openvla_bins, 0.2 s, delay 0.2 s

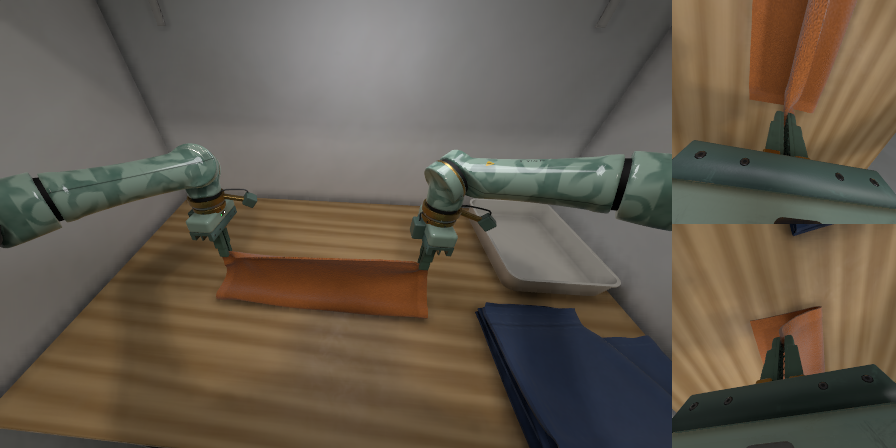R 198 87 547, -2 81 59, -9 59 -81, 4. L -265 62 581, 0 81 58, -10 58 -81, 4. Base. Head 5 41. Camera 1308, 0 -75 -66

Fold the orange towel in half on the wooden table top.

128 129 140 121 128 128 8 129 129 139 121 127 129 9 128 128 128 128 128
